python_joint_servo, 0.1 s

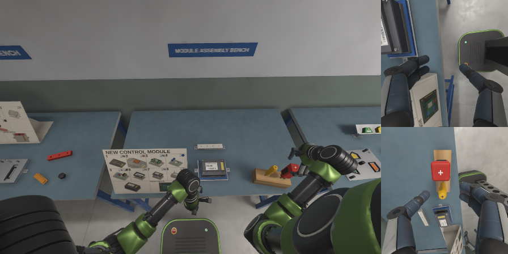R joints 50 -1 123 27 -91 144, 371 -491 265, 0 1 -100, -100 10 0, 57, tips 0 -38 146, 12 37 147, -12 37 147. L joints -46 -12 108 26 -110 36, 262 -43 107, 18 -26 -95, -96 17 -23, 58, tips 0 38 145, 12 -37 147, -12 -37 146. Torso joints 823. Base. Camera 104 -3 968, 58 -1 -82, -2 -100 0
right.servo_j([0.877, -0.014, 2.143, 0.471, -1.591, 2.507])
right.gripper.move(0.057)
right.move_thumb(0.000, -0.038, 0.146)
right.move_index(0.012, 0.037, 0.147)
right.move_middle(-0.012, 0.037, 0.147)
left.servo_j([-0.809, -0.217, 1.884, 0.448, -1.923, 0.634])
left.gripper.move(0.058)
left.move_thumb(0.000, 0.038, 0.145)
left.move_index(0.012, -0.037, 0.147)
left.move_middle(-0.012, -0.037, 0.146)
torso.move(0.823)
base.move(0.000, 0.000, 0.000)

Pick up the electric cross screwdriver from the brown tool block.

right.servo_j([0.930, 0.026, 2.078, 0.451, -1.556, 2.522])
left.move_index(0.012, -0.038, 0.147)
left.move_middle(-0.012, -0.038, 0.146)
